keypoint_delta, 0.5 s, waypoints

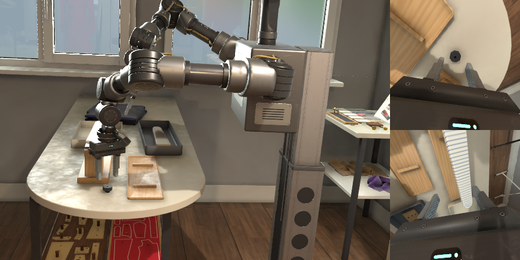R -290 396 1775, -33 94 -6, -93 -34 -11, 79. L -263 553 1454, 0 100 0, -78 0 -62, 52. Base. Camera 614, 1 25 97, 100 -6 0

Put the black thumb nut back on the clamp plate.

R500500500 L502545499507499503494500494 B500500500
